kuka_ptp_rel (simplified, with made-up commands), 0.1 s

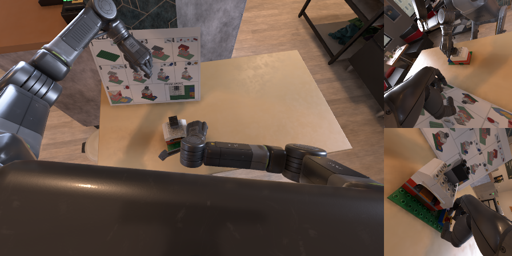R joints 31 15 -89 107 -10 -97 66, 298 1 35, 9 -29 -95, 97 26 1, 7, tips 17 31 106, 18 63 108, 6 43 74, -10 40 66, -21 39 59. L joints 59 35 -54 62 96 -98 -98, 484 236 172, 0 0 -100, 50 87 0, 17, tips 16 -24 107, 17 -69 108, 6 -43 74, -10 -41 66, -21 -39 59. Torso joints 345. Base. Head 5 66. Camera 56 7 693, 39 3 -92, 9 -100 0

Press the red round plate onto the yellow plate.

R: GRIP(1.1)
L: GRIP(17.7)
